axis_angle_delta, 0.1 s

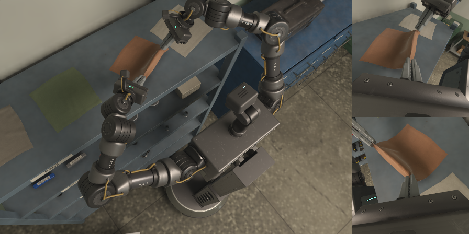R 475 67 60, 10 56 -82, 98 -19 0, 2. L 405 224 60, 42 -75 -52, -87 -49 0, 2. Camera -33 485 1009, 24 -27 -93, -61 -79 7

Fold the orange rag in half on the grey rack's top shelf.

right position: -3.0 -0.2 5.0; rotation: -0.78 -0.52 0.35 0.1; gripper: 0.3
left position: -3.0 -0.2 4.9; rotation: -0.88 -0.48 0.00 3.4; gripper: 0.4
